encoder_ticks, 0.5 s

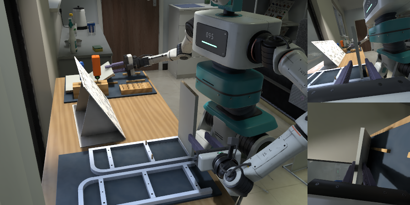R joints 153 132 -141 48 -24 49 -21, 350 -774 82, 97 -18 -14, -14 2 -99, 26. L joints 75 73 -123 93 -1 75 41, 302 205 137, -16 -98 -8, -99 16 -3, 50. Torso joints 354. Base. Camera 798 914 675, -37 -82 -43, -91 41 0
3790,3551,442,2596,1775,2606,1815,26,2901,2873,649,3109,2040,2899,2518,50,354,0,0,2048

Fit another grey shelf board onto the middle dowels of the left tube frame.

3766,3548,456,2625,1779,2592,1828,5,2909,2844,666,3076,2052,2909,2543,50,354,0,0,2048
